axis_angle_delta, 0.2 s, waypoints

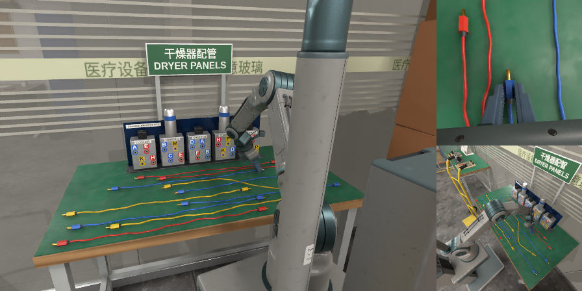R 601 -229 17, -6 -50 -86, -99 13 -1, 14. Camera -305 373 535, 85 -38 -36, -41 -91 1

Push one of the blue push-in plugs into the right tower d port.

position: 0.1 0.2 1.3; rotation: 0.00 0.00 1.00 4.3; gripper: 0.0
